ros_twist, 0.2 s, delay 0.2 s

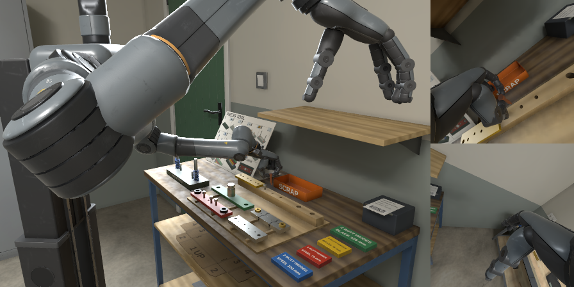R 544 -267 528, 0 0 -100, 100 0 0, 96, tips 17 -13 122, 29 106 123, 6 107 125, -18 107 121. L 489 485 105, 11 7 -99, -80 -59 -13, 2, tips 17 -32 107, 25 -56 109, 6 -45 63, -14 -42 56. Base. Camera 390 -765 590, -9 96 -27, 100 9 -3

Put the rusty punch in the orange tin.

right_twist: {linear: {x: 0.000, y: 0.000, z: 0.000}, angular: {x: 0.00, y: 0.00, z: 0.00}}
right_gripper: {position: 0.096}
right_thumb: {thumb_x: 0.000, thumb_y: 0.000, thumb_z: 0.000}
right_index: {index_x: 0.000, index_y: 0.000, index_z: 0.000}
right_middle: {middle_x: 0.000, middle_y: 0.000, middle_z: 0.000}
right_ring: {ring_x: 0.000, ring_y: 0.000, ring_z: 0.000}
left_twist: {linear: {x: 0.215, y: 0.056, z: -0.021}, angular: {x: 0.08, y: -0.11, z: 0.01}}
left_gripper: {position: 0.000}
left_thumb: {thumb_x: 0.000, thumb_y: 0.000, thumb_z: 0.000}
left_index: {index_x: 0.000, index_y: 0.000, index_z: 0.000}
left_middle: {middle_x: 0.000, middle_y: 0.000, middle_z: 0.000}
left_ring: {ring_x: 0.000, ring_y: 0.000, ring_z: 0.000}
cmd_vel: {linear: {x: 0.000, y: 0.000}, angular: {z: 0.00}}
